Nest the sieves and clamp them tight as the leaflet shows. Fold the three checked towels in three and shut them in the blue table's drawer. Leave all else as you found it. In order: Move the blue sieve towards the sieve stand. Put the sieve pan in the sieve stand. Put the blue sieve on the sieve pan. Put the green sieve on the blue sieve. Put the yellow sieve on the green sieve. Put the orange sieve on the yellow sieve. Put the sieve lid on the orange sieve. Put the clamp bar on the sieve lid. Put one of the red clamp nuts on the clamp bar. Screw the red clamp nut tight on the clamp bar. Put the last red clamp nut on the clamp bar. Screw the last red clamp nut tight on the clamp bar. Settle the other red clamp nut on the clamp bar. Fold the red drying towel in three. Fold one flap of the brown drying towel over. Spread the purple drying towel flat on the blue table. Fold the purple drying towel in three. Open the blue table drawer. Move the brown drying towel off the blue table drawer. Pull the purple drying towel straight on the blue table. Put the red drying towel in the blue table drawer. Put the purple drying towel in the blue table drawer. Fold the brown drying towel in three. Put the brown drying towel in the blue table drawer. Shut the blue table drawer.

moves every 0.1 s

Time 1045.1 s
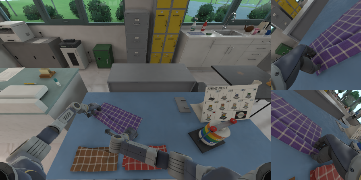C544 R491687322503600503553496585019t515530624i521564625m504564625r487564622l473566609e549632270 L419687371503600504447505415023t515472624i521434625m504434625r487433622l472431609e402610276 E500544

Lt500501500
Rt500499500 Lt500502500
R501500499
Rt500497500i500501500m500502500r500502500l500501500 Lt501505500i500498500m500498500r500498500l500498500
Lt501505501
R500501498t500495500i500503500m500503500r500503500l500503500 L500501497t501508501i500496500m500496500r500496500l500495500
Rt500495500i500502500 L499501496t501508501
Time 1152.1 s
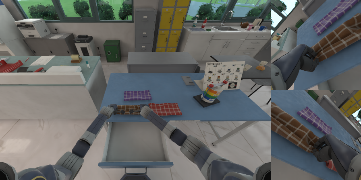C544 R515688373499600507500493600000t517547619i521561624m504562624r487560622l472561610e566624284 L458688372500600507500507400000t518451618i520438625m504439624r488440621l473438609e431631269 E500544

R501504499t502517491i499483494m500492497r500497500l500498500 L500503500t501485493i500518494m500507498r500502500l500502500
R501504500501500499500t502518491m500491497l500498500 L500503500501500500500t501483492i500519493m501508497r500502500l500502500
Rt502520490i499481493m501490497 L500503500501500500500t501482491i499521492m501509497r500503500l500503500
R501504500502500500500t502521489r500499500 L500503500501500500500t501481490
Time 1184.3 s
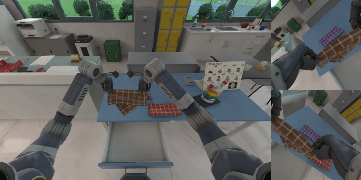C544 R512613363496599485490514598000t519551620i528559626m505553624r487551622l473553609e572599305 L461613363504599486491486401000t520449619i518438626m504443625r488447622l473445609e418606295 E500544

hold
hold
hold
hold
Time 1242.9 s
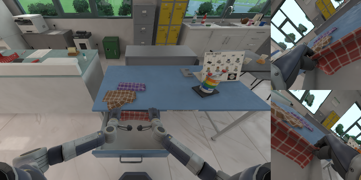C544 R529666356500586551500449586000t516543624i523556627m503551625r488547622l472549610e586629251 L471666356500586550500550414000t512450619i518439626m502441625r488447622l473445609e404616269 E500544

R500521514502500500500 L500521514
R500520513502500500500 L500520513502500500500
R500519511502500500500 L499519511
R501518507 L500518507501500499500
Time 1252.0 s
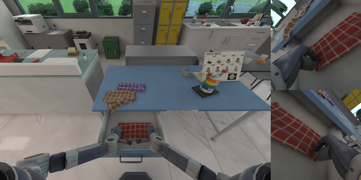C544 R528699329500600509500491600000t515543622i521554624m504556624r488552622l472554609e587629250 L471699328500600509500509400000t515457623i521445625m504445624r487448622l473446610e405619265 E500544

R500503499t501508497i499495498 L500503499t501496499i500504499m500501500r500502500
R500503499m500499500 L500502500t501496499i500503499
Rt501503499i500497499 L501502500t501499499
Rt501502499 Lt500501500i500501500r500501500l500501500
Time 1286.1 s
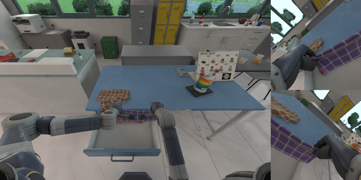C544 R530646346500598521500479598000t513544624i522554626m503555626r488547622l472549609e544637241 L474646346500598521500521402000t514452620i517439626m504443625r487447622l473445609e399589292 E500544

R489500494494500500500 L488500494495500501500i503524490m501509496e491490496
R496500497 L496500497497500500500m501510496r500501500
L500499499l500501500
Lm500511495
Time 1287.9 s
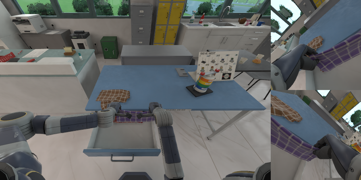C544 R528646345500598518500482598000t513544624i522554626m503555626r488547622l472549609e539636242 L472646345500599517500517401000t519451620i526440626m504444625r487448622l473447609e396586291 E500544

B499511500
B498525500
B497536500
B497538500
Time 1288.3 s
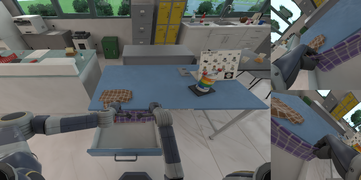C544 R527646345499598517500482598000t513544624i522554626m503555626r488547622l472549609e537636242 L471646345500599517500517401000t519451620i526440626m504444625r487448622l473447609e394586290 E500544

B497530500
B498515500
hold
hold
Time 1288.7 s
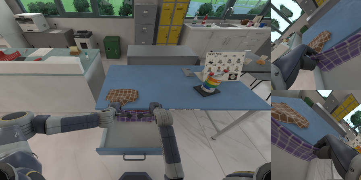C544 R530646345500598518500482598000t513544624i522554626m503555626r488547622l472549609e542636242 L474646345501598517500517402000t519451620i526440626m504444625r487448622l473447609e399586292 E500544

hold
hold
hold
hold
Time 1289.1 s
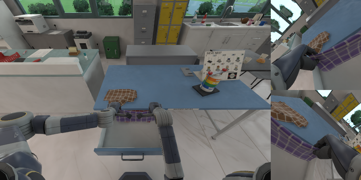C544 R528646345500598518500482598000t513544624i522554626m503555626r488547622l472549609e539636242 L472646345500599517500517401000t519451620i526440626m504444625r487448622l473447609e395586291 E500544

hold
hold
hold
hold
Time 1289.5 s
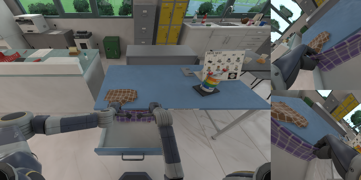C544 R528646345500598518500482598000t513544624i522554626m503555626r488547622l472549609e539636242 L472646345500599517500517401000t519451620i526440626m504444625r487448622l473447609e396586291 E500544

hold
R498461499 L498460499e495480503
R497436501 L498435500e493464506
R498491506 L499491505e500495502
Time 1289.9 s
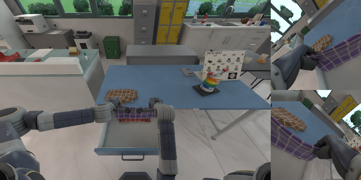C544 R527632345500598518500482598000t513544624i522554626m503555626r488547622l472549609e526632248 L471632345500598517500517402000t519451620i526440626m504444625r487448622l473447609e394578292 E500544

R500563511 L500562511e510531498
R503532504 L502531504e505516499
R503450492 L502449492e494473503
R500457492 L500457491
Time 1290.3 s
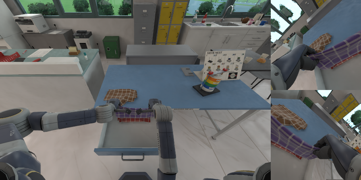C544 R527635346500598518500482598000t513544624i522554626m503555626r488547622l472549609e527632247 L471635346500598517500517402000t519451620i526440626m504444625r487448622l473447609e394579291 E500544

R499537502 L499537501e506520498
R500570499 L500569500e508538493
R504531476 L502530476e499520489
R503494475 L502493474
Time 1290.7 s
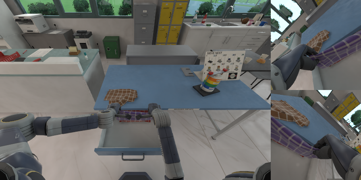C544 R527649342500599517500483599000t513544624i522554626m503555626r488547622l472549609e545637239 L471649343500599517500517401000t519451620i526440626m504444625r487448622l473447609e396587288 E500544

R501489507e477496511 L501488507
R499497537e440489529 L499496538
R499499527 L498501526
R500500496 L500501495
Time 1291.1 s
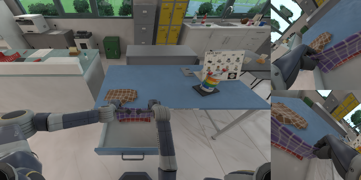C544 R527646350500599517500483599000t513544624i522554626m503555626r488547622l472549609e533634246 L471646350500599517500517401000t519451620i526440626m504444625r487448622l473447609e397585292 E500544

R502499482 L502498482
L502497487
L501499496
hold
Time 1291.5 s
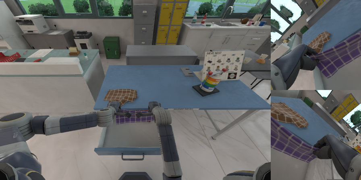C544 R527645347500598518500482598000t513544624i522554626m503555626r488547622l472549609e537636244 L471645347500598518500518402000t519451620i526440626m504444625r487448622l473447609e395586291 E500544

hold
R500500499
hold
hold
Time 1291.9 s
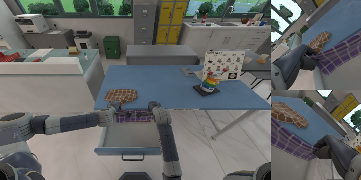C544 R527646346500598518500482598000t513544624i522554626m503555626r488547622l472549609e538636243 L471646346500599517500517401000t519451620i526440626m504444625r487448622l473447609e396586290 E500544

hold
hold
hold
hold
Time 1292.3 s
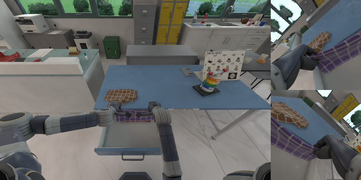C544 R527646346500598518500482598000t513544624i522554626m503555626r488547622l472549609e538636243 L471646346500599517500517401000t519451620i526440626m504444625r487448622l473447609e396586290 E500544

hold
hold
hold
hold
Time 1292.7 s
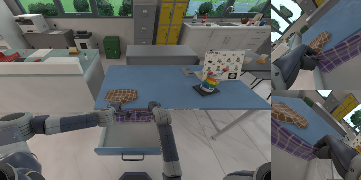C544 R527646346500598518500482598000t513544624i522554626m503555626r488547622l472549609e538636243 L471646346500599517500517401000t519451620i526440626m504444625r487448622l473447609e396586290 E500544

hold
hold
hold
hold
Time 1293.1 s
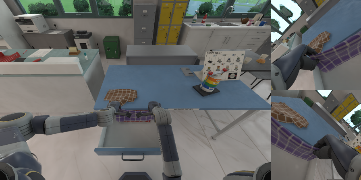C544 R527646346500598518500482598000t513544624i522554626m503555626r488547622l472549609e538636243 L471646346500599517500517401000t519451620i526440626m504444625r487448622l473447609e396586290 E500544

hold
hold
hold
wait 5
R501503499501500500500 L500503499502500500500
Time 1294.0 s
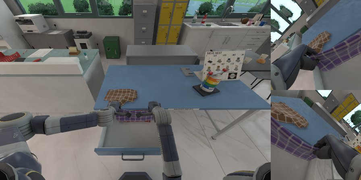C544 R527646346500598518500482598000t513544624i522554626m503555626r488547622l472549609e538636243 L471646346500599517500517401000t519451620i526440626m504444625r487448622l473447609e396586290 E500544

R501508499503500500500 L500508500503500500500
R501516500506500500500 L500515501506499500500e503511497
R501522501508500500500 L501522501509499500500
R501528501510500500500 L501528501510500500500
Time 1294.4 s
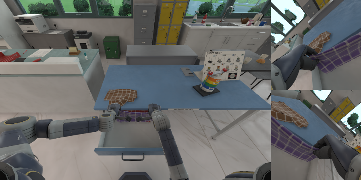C544 R527652347500597525500475597000t513544624i522554626m503555626r488547622l472549609e550637239 L471652347500597526501526403000t519451620i526440626m504444625r487448622l473447609e397591288 E500544

R501531502512501500500 L501531501511500500500
R501532502511500501500 L501532502511500500500e509524490
R500531502509500501500 L500531502510500500500e510520493
R500529502508500501500 L500528502508500500500
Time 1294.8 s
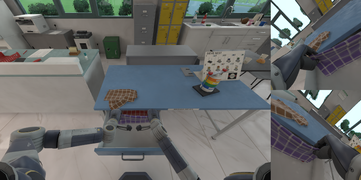C544 R527666349500592540500460592000t513544624i522554626m503555626r488547622l472549609e568636237 L471666349500592540500540408000t519451620i526440626m504444625r487448622l473447609e400602284 E500544

R500527502506500500500 L500526502505500500500
R500524501503500500500 L500524502503500500500
R499521500 L500522500
R500518498499500501500 L500518498499500500500
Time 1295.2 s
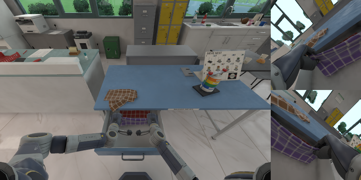C544 R527677350500589545499455589000t513544624i522554626m503555626r488547622l472549609e568636236 L471677350500589545500545411000t519451620i526440626m504444625r487448622l473447609e404609281 E500544

R501515495498500500500 L500515495498500501500
R501512491496500500500 L501512491496500500500e502500502
R501509487494500500500e510499502 L501509487494500500500
R500507483492500500500e512498502 L500506484492500500500
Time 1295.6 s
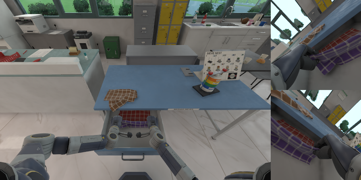C544 R527683347500592539500461592000t513544624i522554626m503555626r488547622l472549609e570635236 L471683347500592540500540408000t519451620i526440626m504444625r487448622l473447609e405609281 E500544

R500507482491500500500e511497501 L500506482492500500500
R500507482491500500500 L500507482492500500500
R500508482491500500500 L500508483491500500500
R500509483491500500500 L500509484490500500500
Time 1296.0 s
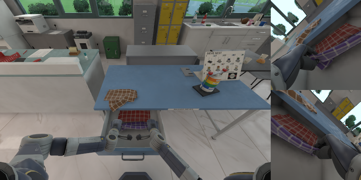C544 R527687339500596527500473596000t513544624i522554626m503555626r488547622l472549609e575634237 L471687339500596527500527404000t519451620i526440626m504444625r487448622l473447609e404609281 E500544

R500509484491500500500 L500509484490500500500
R500509485491500500500 L500509484490500500500
R500509485491500500500 L500509485491500500500
R500509485491500500500 L500509486492500500500
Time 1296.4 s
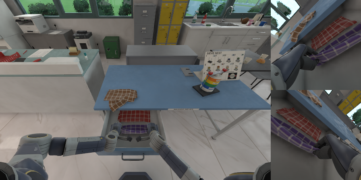C544 R527691332500599514500486599000t513544624i522554626m503555626r488547622l472549609e576634237 L471691332500599513500513401000t519451620i526440626m504444625r487448622l473447609e403608281 E500544

R500509486491500500500 L500509486492501501500
R500508488492500500500 L500508488493500501500
R500507490494500500500 L500507490494500500500e501497505
R500505493496500500500 L500505493495500500500
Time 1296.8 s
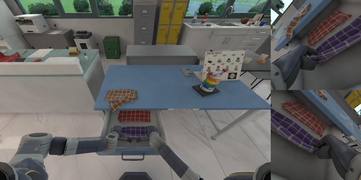C544 R527695326500600502500498600000t513544624i522554626m503555626r488547622l472549609e576634237 L471695326500600502500502400000t519451620i526440626m504444625r487448622l473447609e403607282 E500544

R501503495 L500502495
R500501497499500500500 L500500497499500500500
hold
hold
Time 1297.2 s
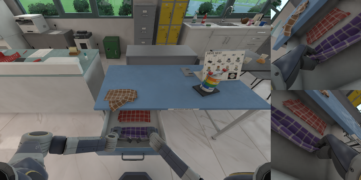C544 R527696325500600500500500600000t513544624i522554626m503555626r488547622l472549609e576634237 L471695325500600500500500400000t519451620i526440626m504444625r487448622l473447609e403607283 E500544

hold
hold
hold
R500499500
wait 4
R500499498 Lt501475486i494523490
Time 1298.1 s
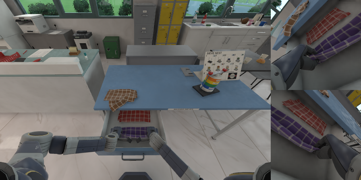C544 R527696325500600500500500600000t513544624i522554626m503555626r488547622l472549609e576634237 L471695325500600500500500400000t519451620i526440626m504444625r487448622l473447609e403607283 E500544

R500499498499500500500t505527486i497482492m502491495r500502500l500503500 L500500498499500500500t500483492i494519493m500507497r500499500l500499500
R500499498498500500500t503509496i498492497m501496498r500506500l500507500 L500500497498500500500t498501500i496509497m500500499r500495500l499494500
R500500497498500500500t503492500i501504499m501503499r500510500l500511500 L500499497498500500500t498513504i499503499m500496501r500492500l499492500
R501500496498500500500t504494501i502501499m501499499r500507500l500505500 L500499497498500500500t498516504i499502498m501495500l500494500
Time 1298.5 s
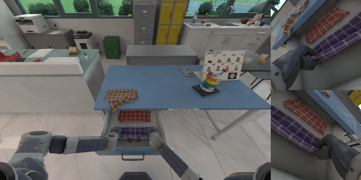C544 R527695324500600498500502600000t512542624i520555626m504557626r488553622l472556609e575634237 L471696324500600498500498400000t516455622i521440626m504443625r487444622l472442609e403607283 E500544

R501499496498500500500t504488501i501508499m501506499r500509500l500506500 L500499497498500500500t498518503i499499498m501494500r500494500l500494500
R500499497498500500500t501493501i501504500m500503500r500504500l500504500 L501499497498500500500t499509501i500497500m500497500
R500499497498500500500t500492500i500507500m500507500r500507500l500507500 L501499497498500500500t500505500i500495500m500496500r500495500l500495500
R500499496497500500500t499497499i500503500m500503500r500504500e500500503 L500499496498500500500t500503500i500495501m500496500r500495500l500495500
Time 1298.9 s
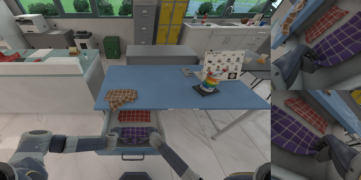C544 R527695323500600495500505600013t516532625i521561625m504560625r488561622l472561609e575634237 L471695323500600495500495400017t515470624i521439625m504438625r487438622l472436609e403606283 E500544

R500499496497500500500t500495500i500505500m500506500r500506500l500507500 L500498496497500500500i500495500m500496500r500495500l500496500
R500499496498500500500t500497500m500503500r500503500l500504500 L500498496497500500500t500503500i500496500m500496500r500496500l500496500
R500498496498500500500t500495500i500505500m500505500r500505500l500505500 L500499496497500500500t500503500i500496500m500496500r500497500l500497500
R500498495497500500500 L500499495498500500500t500504500i500497500m500496500r500497500l500496500
